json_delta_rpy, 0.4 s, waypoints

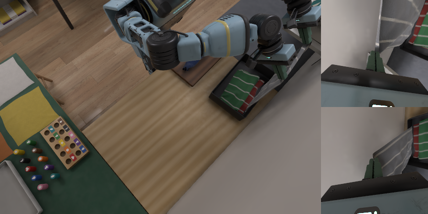R 662 -42 406, 73 13 -67, -68 4 -73, 2. L 641 160 403, 72 11 -69, -69 6 -72, 1. Base. Camera 592 -583 1004, -24 23 -94, 70 72 0

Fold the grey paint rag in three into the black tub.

{"right": {"position": {"x": -0.1, "y": 0.0, "z": 0.5}, "grip": 0.04}, "left": {"position": {"x": 0.0, "y": 0.0, "z": 0.4}, "rotation": {"roll": 0.0, "pitch": -0.1, "yaw": 0.0}}, "base": {"forward": -0.1, "left": 0.0, "turn_left": 0.0}}
